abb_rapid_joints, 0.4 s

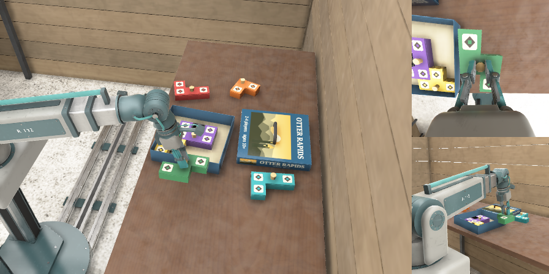R joints -9 98 39 50 -2 -81 7, 655 89 130, 30 1 -95, 4 -100 0, 18. Torso joints 601. Camera 848 -715 1072, -11 69 -71, 99 16 1
MoveAbsJ [-9.2,98.0,39.1,50.2,-2.4,-80.7,7.1], vmax, fine, tool0;
g_MoveTo 18.4;
Set_torso [601.3];

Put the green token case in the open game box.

MoveAbsJ [-20.4,97.3,48.3,59.0,-6.3,-81.1,20.4], vmax, fine, tool0;
g_MoveTo 0.0;
